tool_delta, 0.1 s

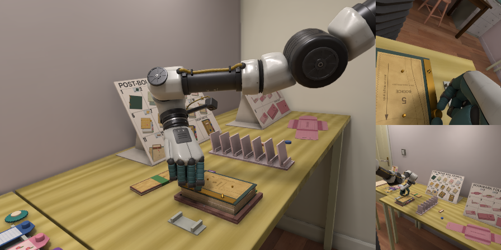R -4 278 517, 0 100 0, 30 0 -96, 4, tips 17 32 106, 18 59 108, 6 44 74, -10 41 66, -21 39 60. Base. Camera 1092, -1 25 97, 100 5 0

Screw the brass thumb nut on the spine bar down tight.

R500499500501500529496t500503499i500498499m500500500r500500500l500500500 B500500500
